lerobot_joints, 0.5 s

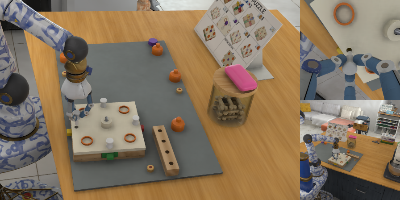R joints 30 -18 -10 128 -4 69 29, 244 -172 113, 0 -1 -100, 38 -92 1, 14, tips 0 -15 146, 12 7 147, -14 8 146. Torso joints 432. Base. Camera 17 -1304 1152, 30 71 -64, 94 -32 9
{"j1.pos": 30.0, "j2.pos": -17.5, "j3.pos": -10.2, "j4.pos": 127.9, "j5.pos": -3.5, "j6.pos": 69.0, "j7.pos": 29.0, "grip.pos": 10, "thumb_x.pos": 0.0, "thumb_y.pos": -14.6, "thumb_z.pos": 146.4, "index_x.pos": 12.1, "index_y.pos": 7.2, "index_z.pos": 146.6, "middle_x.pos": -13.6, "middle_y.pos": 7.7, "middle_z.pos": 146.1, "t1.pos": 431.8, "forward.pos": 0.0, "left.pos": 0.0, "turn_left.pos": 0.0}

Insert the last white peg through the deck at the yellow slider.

{"j1.pos": 30.0, "j2.pos": -17.2, "j3.pos": -10.2, "j4.pos": 128.9, "j5.pos": -3.5, "j6.pos": 68.1, "j7.pos": 29.0, "grip.pos": 0, "thumb_x.pos": 0.0, "thumb_y.pos": -5.6, "thumb_z.pos": 142.4, "index_x.pos": 1.1, "index_y.pos": -0.8, "index_z.pos": 140.6, "middle_x.pos": -3.6, "middle_y.pos": 1.7, "middle_z.pos": 141.1, "t1.pos": 431.8, "forward.pos": 0.2, "left.pos": 0.2, "turn_left.pos": 0.0}
